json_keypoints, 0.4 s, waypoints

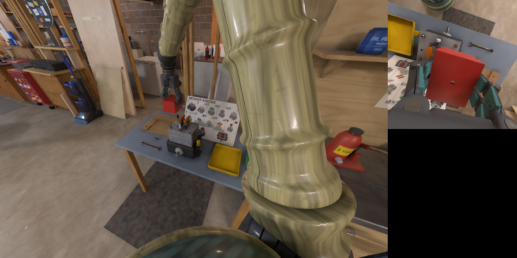R 764 -305 353, 0 -1 -100, 81 58 -1, 76. Base. Head -32 38. Camera 123 -46 681, 67 -42 -62, -53 -85 0
{"arm": {"points": [764.1, -303.4, 472.7, 724.8, -332.4, 353.1, 802.7, -277.0, 352.3]}, "base": [0.0, 0.0, 0.000], "head": [-0.560, 0.663]}

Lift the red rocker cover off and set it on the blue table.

{"arm": {"points": [859.8, -222.1, 371.2, 823.1, -249.5, 251.3, 897.1, -196.7, 251.1]}, "head": [-0.557, 0.662]}
